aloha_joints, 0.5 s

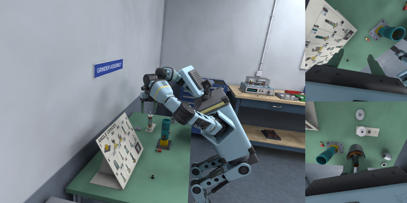R joints 160 10 -94 72 -58 102 46, 509 -23 311, 1 0 -100, 31 -95 0, 14. L joints 158 45 -92 82 -69 115 -20, 522 311 314, -1 1 -100, -87 -49 0, 72. Torso joints 291. Base. Camera 293 1482 755, 17 -94 -30, -98 -19 7
[2.753, 0.792, -1.607, 1.430, -1.197, 2.006, -0.352, 0.66, 2.786, 0.169, -1.642, 1.249, -1.007, 1.787, 0.807, 0.13, 0.291, 0.000, 0.000, 0.000]

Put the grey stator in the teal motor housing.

[2.754, 0.791, -1.606, 1.429, -1.197, 2.007, -0.351, 0.66, 2.823, 0.068, -1.593, 1.343, -0.942, 1.729, 1.322, 0.16, 0.291, 0.000, 0.000, 0.000]
